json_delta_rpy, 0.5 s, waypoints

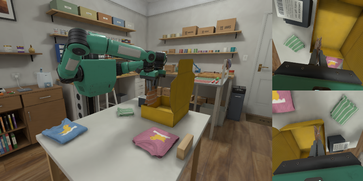R 590 38 205, -3 18 -98, -100 -2 3, 3. L 587 113 204, -3 -19 -98, 100 1 -3, 9. Base. Camera 1026 -659 401, -60 76 -25, 79 62 0

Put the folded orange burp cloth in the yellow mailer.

{"right": {"position": {"x": -0.2, "y": 25.6, "z": -50.4}, "rotation": {"roll": 0.2, "pitch": 0.1, "yaw": -0.2}, "grip": 0.01}, "left": {"position": {"x": -0.1, "y": 25.6, "z": -49.3}, "rotation": {"roll": 0.2, "pitch": 0.1, "yaw": -0.2}, "grip": 0.05}}
